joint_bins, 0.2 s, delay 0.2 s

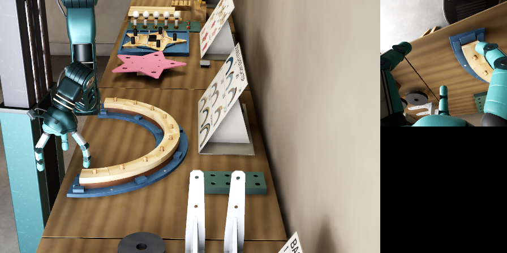R joints 74 1 136 -35 -110 -142, 102 -289 1000, 1 1 -100, 68 74 1, 124, tips 0 -70 153, 61 35 153, -61 35 153. Torso joints 770. Base. Camera 635 -1575 1788, -12 88 -45, 99 15 2

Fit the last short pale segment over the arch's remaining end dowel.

129 128 127 129 129 128 214 128 128 128 128 128 128 128 128 128 128 128 128 128
